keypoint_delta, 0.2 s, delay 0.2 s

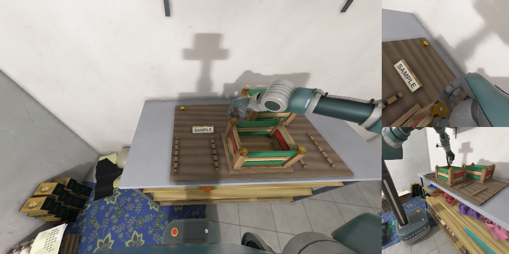R 195 425 400, 0 100 2, -39 -2 92, 30, tips 15 24 125, 24 69 125, 6 69 125, -10 40 66, -22 40 59. Base. Camera 1392, -1 77 64, 100 1 0

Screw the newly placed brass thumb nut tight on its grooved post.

R501502500519501514478501482t500500500i500500500m500499500r500500499l501499501 B500500500
